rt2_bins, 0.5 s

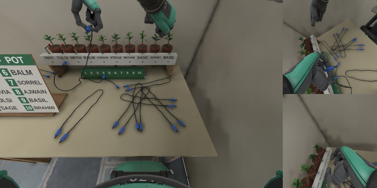R 589 -56 369, 75 25 -61, 9 -96 -28, 14, tips 17 27 106, 17 68 108, 6 43 74, -10 40 66, -21 39 60. L 580 212 352, -12 33 -94, -9 94 34, 1, tips 18 -37 106, 18 -60 107, 7 -45 62, -10 -44 55, -22 -42 51. Base. Head 0 43. Camera 136 0 490, 64 0 -77, 0 -100 0

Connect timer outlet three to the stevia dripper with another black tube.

0 128 128 127 128 127 127 217 128 128 128 128 128 128 128 128 128 128 128 128 128 128 128 137 129 130 163 118 62 255 128 128 128 128 128 128 128 128 128 128 128 128 128 128 128 128 128 128 128 128
